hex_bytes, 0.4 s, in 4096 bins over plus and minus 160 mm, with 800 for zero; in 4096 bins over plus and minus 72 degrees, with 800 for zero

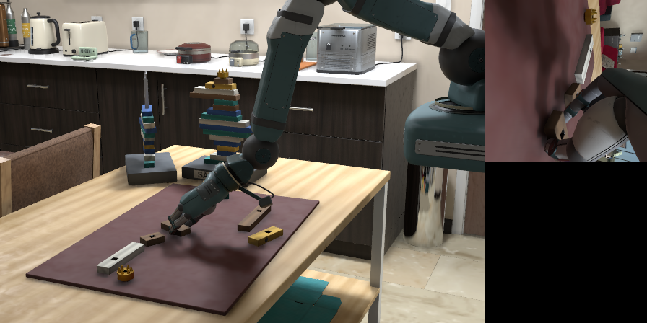R -136 503 1267, -49 75 45, -68 0 -74, 14, tips 15 25 124, 15 66 126, 7 43 69. Base. Camera 526, 0 27 96, 100 1 0

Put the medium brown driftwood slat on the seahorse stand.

800800800800800800D877FF7DA8017FE81F8048017FE7E7800800800
